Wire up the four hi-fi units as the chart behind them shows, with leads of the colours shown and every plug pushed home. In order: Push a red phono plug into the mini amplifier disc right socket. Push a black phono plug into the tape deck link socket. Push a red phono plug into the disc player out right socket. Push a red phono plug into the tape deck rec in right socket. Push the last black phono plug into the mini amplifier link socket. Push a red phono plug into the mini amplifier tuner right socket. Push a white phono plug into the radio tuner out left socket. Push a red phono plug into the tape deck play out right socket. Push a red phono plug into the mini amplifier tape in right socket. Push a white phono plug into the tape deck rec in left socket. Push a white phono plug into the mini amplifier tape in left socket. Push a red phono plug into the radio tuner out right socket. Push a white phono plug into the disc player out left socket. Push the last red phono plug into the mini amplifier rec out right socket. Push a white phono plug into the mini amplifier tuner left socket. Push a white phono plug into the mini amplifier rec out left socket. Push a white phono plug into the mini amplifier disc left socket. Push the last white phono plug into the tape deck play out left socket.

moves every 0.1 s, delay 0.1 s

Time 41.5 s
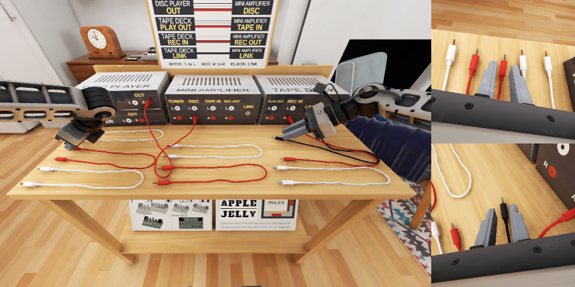C540 R554578355430567523531500595021e616528276 L389578344426567510514500599021e391514285 E499541

R501506500 L500505500
L500502500500500500500
hold
hold
R500502500500500500479 L500502500500500500480
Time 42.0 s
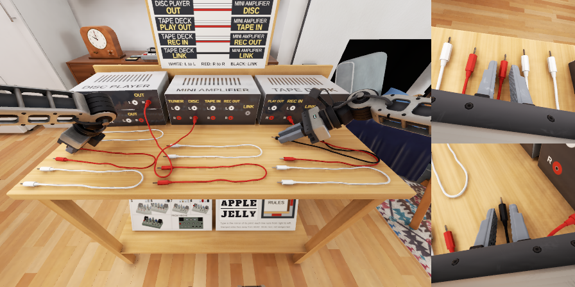C540 R553581356429567523531500595020e616529277 L388581345426567510513500599020e392514285 E499541

hold
hold
hold
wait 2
R499492501499506499500 L501491500499508499500e490501490
R499483501499513499500 L504478501499515499500e483497481
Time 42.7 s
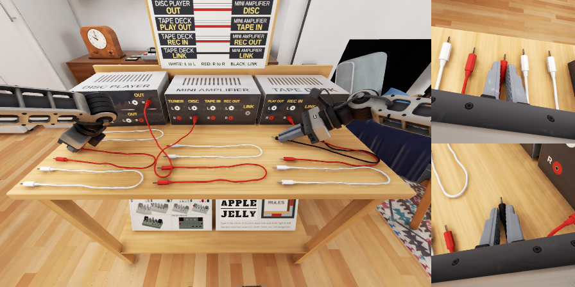C540 R553581355430567524532500595011e616529276 L389581345426567511514500599011e392514285 E499541

R498475501501516500500 L510463503500518500500
R497477502501516500500 L518457505500518501500
R495478502500515500500 L527458508500518500500
R494478502500515500500 L535462509500518500500
R492479503500516500500 L542469511500518500500
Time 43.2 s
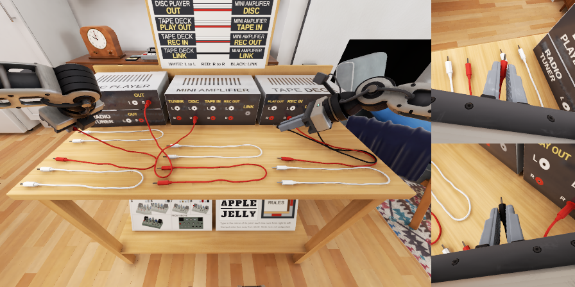C540 R551569356440567543558500582011e619522271 L398561347434567534547500589011e386509277 E499541

R489481503500516500500 L546477512500517500500e514485509
R486483504499516500500 L548484513500517500500e517486512
R485485505499516501500 L551488513500518500500e518489513
R483489506500516501500e489484512 L552495514500518500500e518493514
R481493506500516500500e486487515 L552500515500518499500e519496516
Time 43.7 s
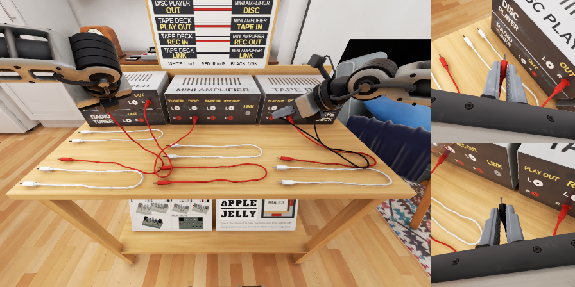C540 R544559359455567558579500561011e616512272 L424550354449567554573501568011e394502282 E499541

R480496507500516500500e482487519 L551505515500518499500e520498516
R480499508500516500500 L551510515501518500500
R481504508500516500500 L549516515501518500500
R482509508500516501500 L546522515500518499500
R484512509500516501500 L541529515500519499500
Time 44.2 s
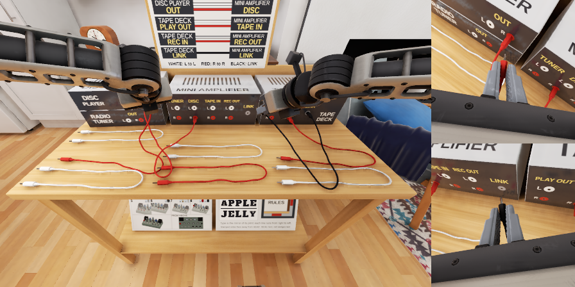C540 R534559362474568569593500536011e606506282 L452555362469566568591501541011e405502291 E499541

R487514509500516500500 L536535514500519500500e512516513
R490517509500516500500 L524535511500518500500e504516508
R493518508501516500500 L513531509501517500500e495516503
R497514507501514500500 L505522507501515499500e490511498
R499509506500510500500 L501512506500512499500e490507496
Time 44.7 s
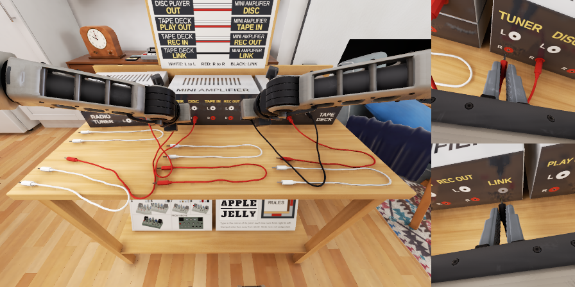C540 R528568367495567574600500507011e593508294 L466573368493566575600501508011e410510297 E499541

R500504504500505500500 L500503503500507500500
L499501501
hold
hold
hold
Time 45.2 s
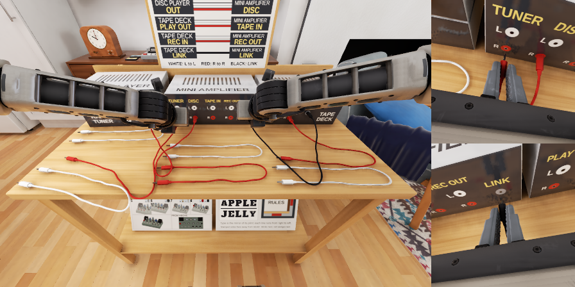C540 R528569369500567574600500500011e589509297 L466574369500566575600500499011e407512296 E499541

hold
R501500503 L500500503
R502500507 L500499507
R501500509 L500500509
R500499509 L500500509
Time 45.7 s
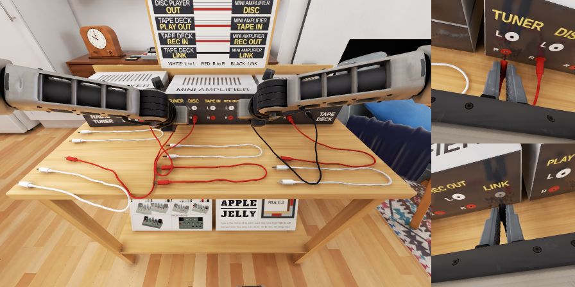C540 R529569371500567574600500500011e589509297 L466574371500566575600500500011e407512296 E499541

R500500506 L500500506
R500500503
hold
hold
R500500506 L500500506
R500500510e495498502 L500500510
